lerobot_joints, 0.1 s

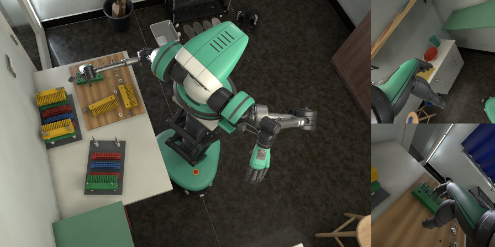R joints -16 37 35 101 5 -100 84, 252 -639 86, 1 1 -100, -35 -94 -1, 83, tips 15 -2 124, 21 95 126, 4 96 125, -13 96 122, -27 97 106. L joints 93 129 -34 139 109 -98 44, 197 401 482, 1 0 -100, -87 -50 -1, 96, tips 15 12 123, 21 -106 124, 4 -106 125, -13 -107 122, -28 -104 102. Torso joints 333. Base. Camera 727 388 1766, -35 -22 -91, -65 75 7
{"right_j1.pos": -16.1, "right_j2.pos": 36.9, "right_j3.pos": 34.8, "right_j4.pos": 101.3, "right_j5.pos": 4.6, "right_j6.pos": -100.1, "right_j7.pos": 83.8, "right_grip.pos": 86, "right_thumb_x.pos": 14.9, "right_thumb_y.pos": -2.3, "right_thumb_z.pos": 124.0, "right_index_x.pos": 21.0, "right_index_y.pos": 95.0, "right_index_z.pos": 125.6, "right_middle_x.pos": 4.0, "right_middle_y.pos": 95.6, "right_middle_z.pos": 125.5, "right_ring_x.pos": -12.9, "right_ring_y.pos": 95.5, "right_ring_z.pos": 121.7, "right_little_x.pos": -27.4, "right_little_y.pos": 96.9, "right_little_z.pos": 106.2, "left_j1.pos": 92.6, "left_j2.pos": 129.3, "left_j3.pos": -33.7, "left_j4.pos": 139.3, "left_j5.pos": 108.8, "left_j6.pos": -97.7, "left_j7.pos": 44.2, "left_grip.pos": 100, "left_thumb_x.pos": 15.1, "left_thumb_y.pos": 12.0, "left_thumb_z.pos": 123.1, "left_index_x.pos": 21.1, "left_index_y.pos": -105.7, "left_index_z.pos": 124.2, "left_middle_x.pos": 4.0, "left_middle_y.pos": -106.2, "left_middle_z.pos": 125.3, "left_ring_x.pos": -12.5, "left_ring_y.pos": -106.9, "left_ring_z.pos": 121.5, "left_little_x.pos": -28.1, "left_little_y.pos": -104.4, "left_little_z.pos": 102.2, "t1.pos": 332.6, "forward.pos": 0.0, "left.pos": 0.0, "turn_left.pos": 0.0}

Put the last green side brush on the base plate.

{"right_j1.pos": -13.7, "right_j2.pos": 37.5, "right_j3.pos": 37.3, "right_j4.pos": 93.9, "right_j5.pos": 2.6, "right_j6.pos": -100.8, "right_j7.pos": 87.1, "right_grip.pos": 86, "right_thumb_x.pos": 15.1, "right_thumb_y.pos": -3.0, "right_thumb_z.pos": 123.9, "right_index_x.pos": 21.0, "right_index_y.pos": 94.9, "right_index_z.pos": 125.6, "right_middle_x.pos": 3.9, "right_middle_y.pos": 95.4, "right_middle_z.pos": 125.5, "right_ring_x.pos": -12.9, "right_ring_y.pos": 95.4, "right_ring_z.pos": 121.7, "right_little_x.pos": -27.6, "right_little_y.pos": 97.4, "right_little_z.pos": 106.4, "left_j1.pos": 92.6, "left_j2.pos": 129.4, "left_j3.pos": -33.8, "left_j4.pos": 139.3, "left_j5.pos": 108.8, "left_j6.pos": -97.6, "left_j7.pos": 44.2, "left_grip.pos": 100, "left_thumb_x.pos": 15.1, "left_thumb_y.pos": 12.0, "left_thumb_z.pos": 123.1, "left_index_x.pos": 21.1, "left_index_y.pos": -105.7, "left_index_z.pos": 124.2, "left_middle_x.pos": 4.0, "left_middle_y.pos": -106.2, "left_middle_z.pos": 125.3, "left_ring_x.pos": -12.5, "left_ring_y.pos": -106.9, "left_ring_z.pos": 121.5, "left_little_x.pos": -28.1, "left_little_y.pos": -104.4, "left_little_z.pos": 102.2, "t1.pos": 332.7, "forward.pos": 0.0, "left.pos": 0.1, "turn_left.pos": 0.0}
